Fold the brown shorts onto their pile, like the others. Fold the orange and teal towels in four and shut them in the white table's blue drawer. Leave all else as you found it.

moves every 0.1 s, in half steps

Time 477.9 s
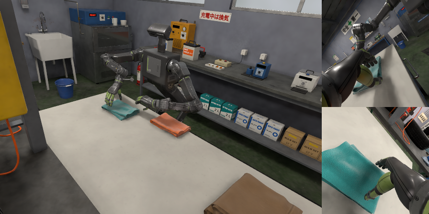C528 R432670577500600500451500413096t515487623i521606624m504607625r487607622l472604602e400618662 L482672571452579538562562451047t515484624i521422625m504422625r487421622l473420609e580667574

hold
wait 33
R501496502500494500500 L503494500499498498500t500501500i500499500m500499500l500499500
R504494499500486500500 L506490498t500502500i500498500m500498500r500498500l500498500
R506492498500480500500 L511486494499496496500
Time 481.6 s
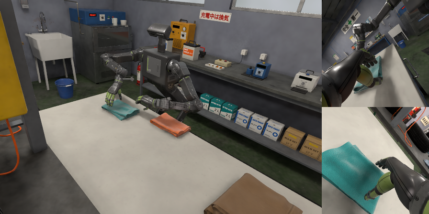C528 R433669577500600500458500409096t515487623i521606624m504607625r487607622l472604602e399618662 L483671571452579537563561452049t515485624i521421625m504421625r487420622l472418609e581666574

R507494499498476501500 L511482491499494496500t500503500i500497500m500497500r500497500l500497500
R510494500498470501500 L514480489499492496500
R512494498500468500500e495494509 L516478487499492496500t500503500i500497500m500497500r500498500l500497500
R510494497500468500500e497490505 L516476485499492496500
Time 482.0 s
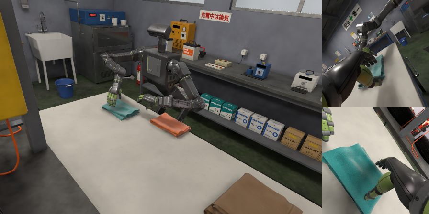C528 R435668576499600500479500402096t515487623i521606624m504607625r487607622l472604602e399617664 L486667567453581534568558455055t515488624i521418625m504418625r487418622l472415609e584663573

R509496498500468500500e495494509 L516474485499492496500t500503500i500497500m500497500r500497500l500498500
R509498498499466498500e498498504 L516474485501492494500i500498500m500498500
R510496497499466498500 L517472483501490494500t501504500i500496500m500496500r500496500l500497500
R509498498500468500500 L519474482501486494500l500497500
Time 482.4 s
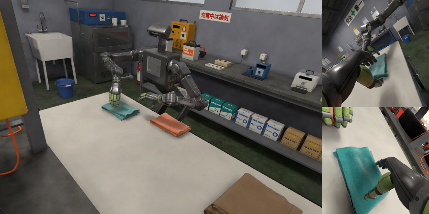C528 R437668575500600500505500400096t515487623i521606624m504607625r487607622l472604602e398616665 L490661563454583531574555461062t515491624i521414625m504414625r487414622l472412609e588659572

R512498498500468500500 L519472479501484494500t500505500i500496500m500496500r500496500l500496500
R512502498500468500500 L518470478502484493500
R510502497499466498500 L517468476502482493500t500505500i500496500m500496500r500496500l500497499e523468494
R509502498499466498500 L518468475502482493500e522468495
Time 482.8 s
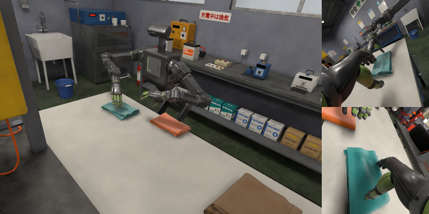C528 R440669574500600500530500405096t515487623i521606624m504607625r487607622l472604602e398617665 L494655557454585526581552472072t515497624i521410625m504410625r487410622l472408608e593653571

R510504500500468500500 L517466473502484493500t500504500i500496500m500496500r500496500l500496498
R512504498498470501500 L517468473502484493500
R509504498498472501500 L515470475501486494500t500503500i500498500m500497500r500497500l500497499
R507504499500478500500 L512474480501488494500
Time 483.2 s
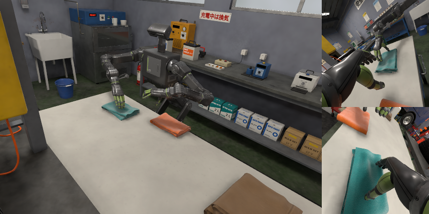C528 R442670573499600500550500414096t515487623i521606624m504607625r487607622l472604602e400620663 L498649550456587522586548483079t515500624i521407625m504406625r487406622l473407608e596648570

R506504501500484500500 L510480487499492496500t500501500m500499500
R501500502500490500500 L505488493499496498500
L503496500500498500500
R500498503 L500498503
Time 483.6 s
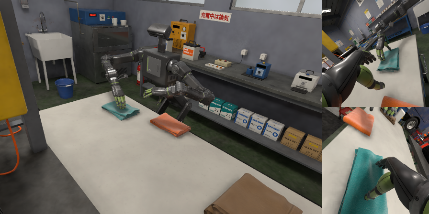C528 R442670573500600500555500417096t515487623i521606624m504607625r487607622l472604602e400621661 L499647548456588521587547485080t515501624i521407625m504406625r487405622l472404607e597646570

hold
hold
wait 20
R501506502
R503516503
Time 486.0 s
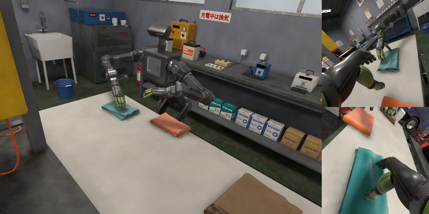C528 R442672573500600500555500417096t515487623i521606624m504607625r487607622l472604602e400621661 L499647548456588521587547485080t515501624i521407625m504406625r487405622l472404607e597646570

R501520504
R501518504
R500510503499502498500
hold
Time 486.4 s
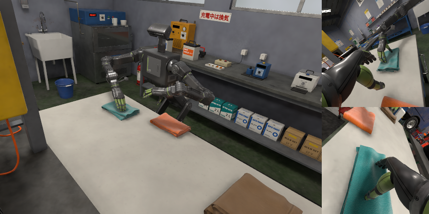C528 R442675573500600500555500416096t515487623i521606624m504607625r487607622l472604602e400624662 L499647548456588521587547485080t515501624i521407625m504406625r487405622l472404607e597646570

hold
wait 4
R500500503
R500502503
R500504503
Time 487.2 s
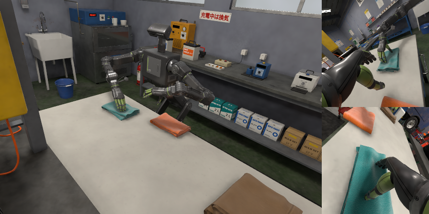C528 R442676573500600500555500416096t515487623i521606624m504607625r487607622l472604602e400624662 L499647548456588521587547485080t515501624i521407625m504406625r487405622l472404607e597646570

hold
R500502503
R501502502
R500502503
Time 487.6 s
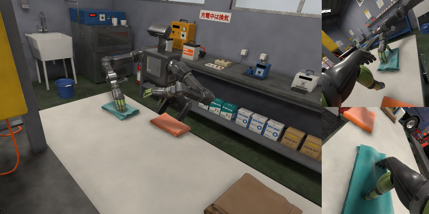C528 R443677573500600500555500416096t515487623i521606624m504607625r487607622l472604602e401625662 L499647548456588521587547485080t515501624i521407625m504406625r487405622l472404607e597646570

R500502503
R500502503
R501502502m500499500
hold
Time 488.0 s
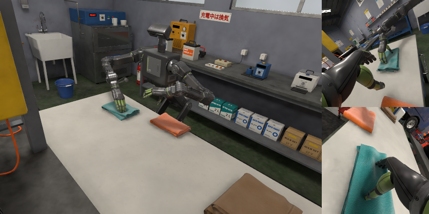C528 R443677573500600500555500416096t515487623i521606624m504606625r487607622l472604602e401625662 L499647548456588521587547485080t515501624i521407625m504406625r487405622l472404607e597646570

R501500504
R502502506
R505502509t501501500
R509500511
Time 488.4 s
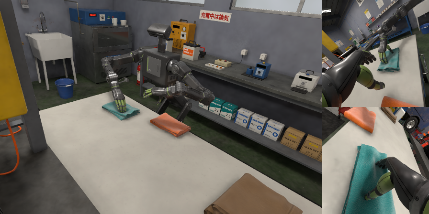C528 R443678574500600500555499416096t515488623i521606624m504607625r487607622l472604602e400625662 L499647548456588521587547485080t515501624i521407625m504406625r487405622l472404607e597646570

R513500516
R516502520m501499500
R519502523
R524500527
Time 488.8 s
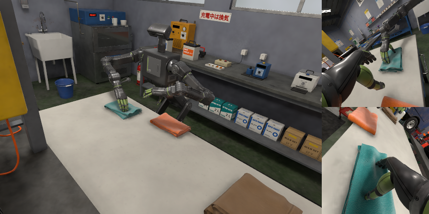C528 R447678578500600499555499416096t515488623i521606624m504607625r487607622l472604602e400625664 L499647548456588521587547485080t515501624i521407625m504406625r487405622l472404607e597646570

R526502528t501501500
R528502531t501502500
R529502533
R531502534t501502500i501499500
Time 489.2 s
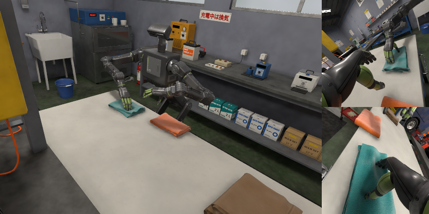C528 R453678584500600499554499416096t515490622i521606624m504607625r487607622l472604602e398625666 L499647548456588521587547485080t515501624i521407625m504406625r487405622l472404607e597646570

R531502534t501502501
R532502536
R532502536i500498501
R531502534i500497501
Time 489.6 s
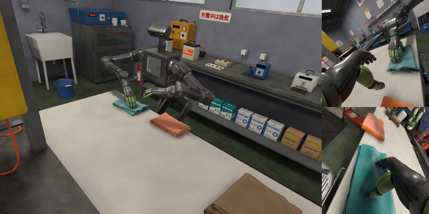C528 R460678591500600499554499416096t515491623i521605624m504607625r487607622l472604602e398626668 L499647548456588521587547485080t515501624i521407625m504406625r487405622l472404607e597646570

R529502533i500495501
R528504531i500495501m500499501
R524504530i500496501
R521502526t502501500i500496502
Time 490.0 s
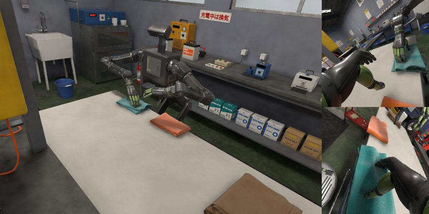C528 R465678596500600499555499416096t515491623i521602625m504606626r487607622l472604602e397627669 L499647548456588521587547485080t515501624i521407625m504406625r487405622l472404607e597646570

R519502523i499495502
R515504519i499494501
R513504516
R507502512i500497500m501500500
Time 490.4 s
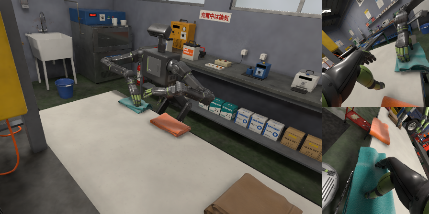C528 R468678599500600499555499416095t516492623i520598626m504605626r487607622l472604602e398628670 L499647548456588521587547485080t515501624i521407625m504406625r487405622l472404607e597646570

R505502509
hold
R501504504i501497501
Ri501496501
hold
Ri500496501m501501499
Ri500496501
Ri500495501
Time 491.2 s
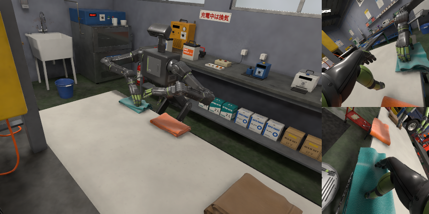C528 R469679600500600499555499416095t516492623i521597626m505606625r487607622l472604602e398628670 L499647548456588521587547485080t515501624i521407625m504406625r487405622l472404607e597646570

Rt501501500m501501500
Rm501502500
hold
Rm500501501
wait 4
Rt500501500m500502500
hold
hold
hold
Rt501501501m499502499
Ri500496501
hold
Rt501500500
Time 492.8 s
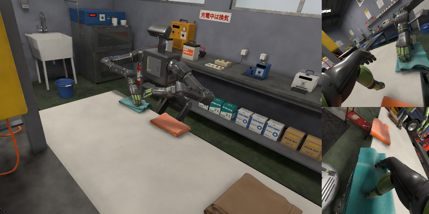C528 R469679600500600499555499416095t515492623i520596627m504607625r487607622l472604602e398628670 L499647548456588521587547485080t515501624i521407625m504406625r487405622l472404607e597646570

Rm500501500
Ri500497501
Ri500498500
hold
Ri500499500
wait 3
Ri501499500
hold
Ri501500500
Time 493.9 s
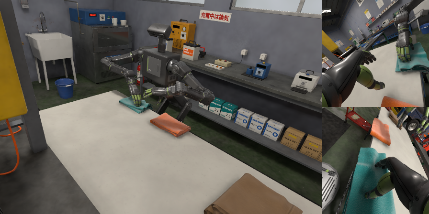C528 R469679600500600499555499416095t516492623i521597626m504607626r487607622l472604602e398628670 L499647548456588521587547485080t515501624i521407625m504406625r487405622l472404607e597646570

Rm500500501
Ri500499500m500500501
Rm500499500
hold
hold
Ri500498501
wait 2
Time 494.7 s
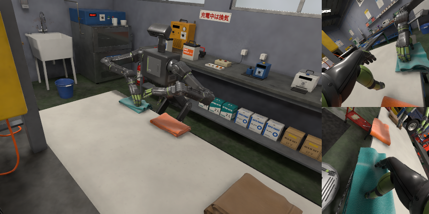C528 R469679600500600499555499416095t516491623i521596627m504607625r487607622l472604602e398628670 L499647548456588521587547485080t515501624i521407625m504406625r487405622l472404607e597646570

hold
hold
Ri500499500
Ri500500499
Ri500501500
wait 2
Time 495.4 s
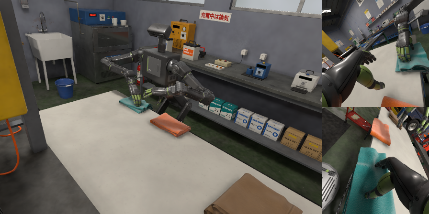C528 R469679600500600499555499416095t516491623i521597627m504607625r487607622l472604602e398628670 L499647548456588521587547485080t515501624i521407625m504406625r487405622l472404607e597646570

hold
Ri500501499
Ri501502499
hold
hold
Ri500501500
hold
Ri499500500m500498501
Ri500499500
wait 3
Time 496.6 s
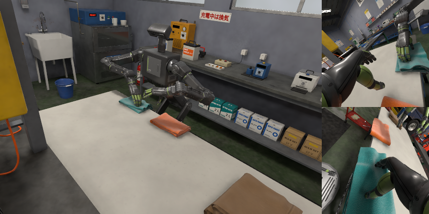C528 R469679600500600499555499416096t516491623i521598626m504607626r487607622l472604602e398628670 L499647548456588521587547485080t515501624i521407625m504406625r487405622l472404607e597646570

hold
Ri500499501m501498500
Ri500498501
hold
R498494501i500499500
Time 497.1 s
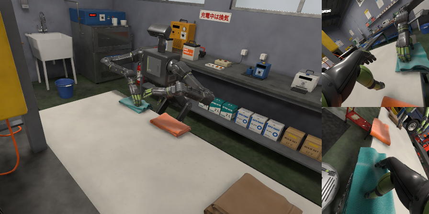C528 R469678600500600499555499416095t516491623i521597627m504606625r487607622l472604602e398628670 L499647548456588521587547485080t515501624i521407625m504406625r487405622l472404607e597646570

R500484503i500500499
R500472503i500501499
R498462501t500502501i500499500m500496500r500496500l500498501
R497460503496504498500t499498500i500506499m499500500r500499500l501500500
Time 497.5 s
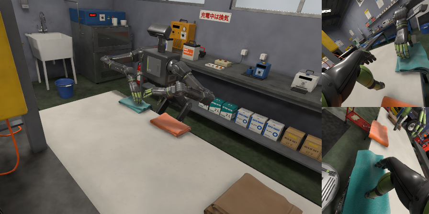C528 R469672600500600500554499416093t516492624i521597626m505603625r487604622l472603603e397625669 L499647548456588521587547485080t515501624i521407625m504406625r487405622l472404607e597646570

R495464504493510495500t499500501i500504500m499498500r500497500l500498501
R489468506489518493500t499499500i500505499m500501500r500500499l500499500
R484470508487522490500t500501501i500501500m500499500r500498500l500499501
R475474510484524487500i500499500m500499500r500499500
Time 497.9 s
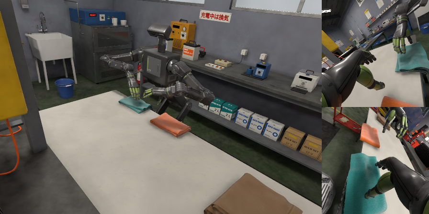C528 R466665601506599490542489410096t515491624i521602626m504603625r487603622l472602603e395625675 L499647548456587521587547485080t515501624i521407625m504406625r487405622l472404607e597646570

R469478512483524488500t500502501m500498500r500497500l500501500
R463482515484524490500t500507502i500499500r500498500l500498501
R457484517486524489500t500501500i500501500l500499500
R454486517487522490500t500507501i500495501m500498500r500499500l500498501
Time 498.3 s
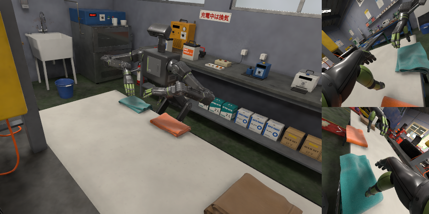C528 R458662603511597477523475406092t515494625i521602625m504601625r488601622l473599605e393629689 L499647548456587521587547485080t515501624i521407625m504406625r487405622l472404607e597646570

R454490517488520492500t500497499i500499500m500499500l500499500
R460494514488516492500t500506501i500497501m500498500r500498500
R466498512492514493500t500522502i500489502m500493500e501502546
R479500509495508497500t501542499i499478502m500488500l499503499
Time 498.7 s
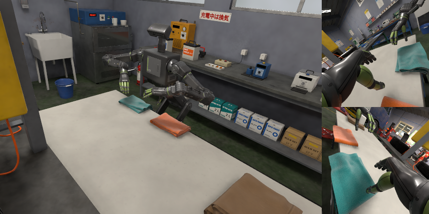C528 R450660605514594468510467406068t515511627i521591628m504596625r488599622l473595607e392631702 L499647548456588521587547485080t515501624i521407625m504406625r487405622l472404607e597646570

R493500503t500492498i500503499m500500499
Rt500477497i500512497m500505500
hold
hold
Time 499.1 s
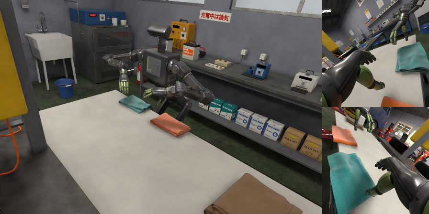C528 R449661605514594468510466406085t515497625i521598625m504598625r488599622l472598605e393631703 L499647548456587521587547485080t515501624i521407625m504406625r487405622l472404607e597646570

R500498503 B496500500
B488500500
B478501500
L506494508 B467502500
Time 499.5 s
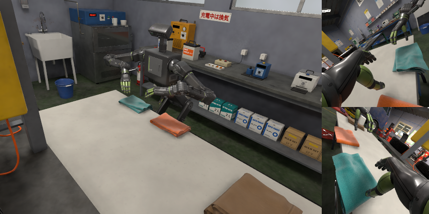C528 R454661610514594468510466406087t515496624i521598625m504598625r488599622l472598605e396631707 L503648552457588521587547485080t515501624i521407625m504406625r487405622l472404607e601646573

B457502500
R504496505500502500500 B450502500
B444502500
B439502500
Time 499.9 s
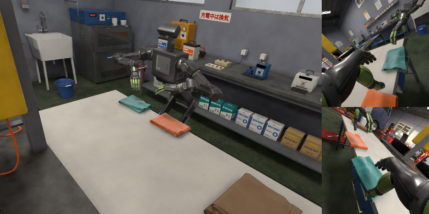C528 R471661626514594468509467406087t515496624i521598625m504598625r488599622l472598605e412631721 L521647569456588521587547485080t515501624i521407625m504406625r487405622l472404607e617646588

R498500501 B436502500
B435503500
B436503500
B438502500
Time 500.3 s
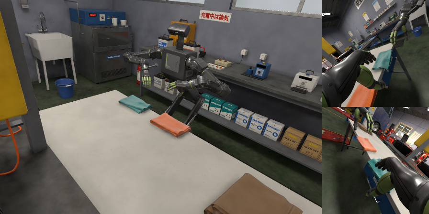C528 R493661645513594468509466406087t515496624i521598625m504598625r488599622l472598605e433631740 L542647588456587521587547485080t515501624i521407625m504406625r487405622l472404607e638646607

B442502500
B448502499
B456502499
B464501500
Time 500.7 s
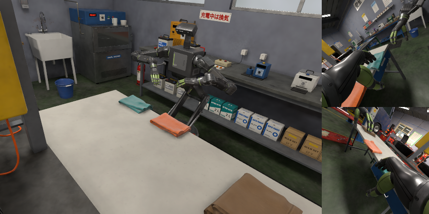C528 R509660661513594468509466406087t515496624i521598625m504598625r488599622l472598605e450631756 L559647603456587521587547485080t515501624i521407625m504406625r487405622l472404607e655646623

B474501501
B484501500
hold
hold
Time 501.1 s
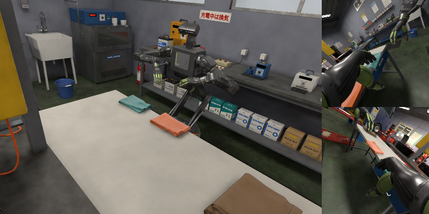C528 R513660664513594468509466406087t515496624i521598625m504598625r488599622l472598605e456631762 L563647607456587521587547485080t515501624i521407625m504406625r487405622l472404607e660646628

hold
hold
hold
Ri500499500r500499500
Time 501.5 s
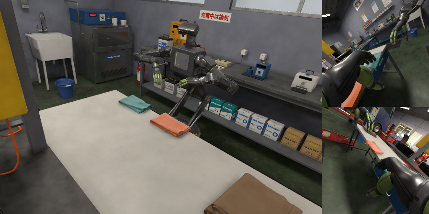C528 R513661664514594468509466406087t515496624i521598625m504598625r488599622l472598605e456631762 L562647607456588521587547485080t515501624i521407625m504406625r487405622l472404607e660646628

R497506500496504501500
R492514494491510502500t500502500r500498500l500499501
R488522492487514503500t500507501i500497501m500498500
R486526489484516503500t500503500i500497500m500497500r500497500l500498501
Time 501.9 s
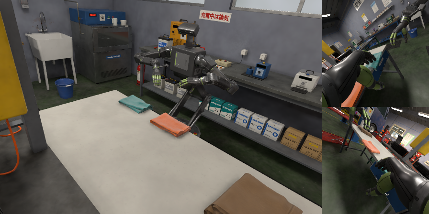C528 R511664662509591460503460408081t515500625i521596626m504597625r488597621l472597606e458636763 L562647607456588521587547485080t515501624i521407625m504406625r487405622l472404607e660646628

R483532485480518504500t500511501i500493501m500497500r500498500
R480534482478520505500t500500499i500498500m500497500r500497500
R479536481480522504500t500509500i500496500m500497500l500498501
R478536479478522502500t500497499i500500499m500497500r500497500l500497501
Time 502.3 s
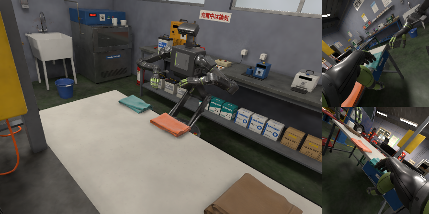C528 R506672657500584446490446416070t515507625i521590626m504593625r488594621l472595607e464650766 L562647607456588521587547485080t515501624i521407625m504406625r487405622l472404607e660646628

R478538479478522505500
R478538476478522505500t500497500m499500500r500497500l500498501e545564507
R478538476478522505500i500499500m500498500e549560504
R475538476478522505500t500501500m500500499r500497500l500498501e554560503
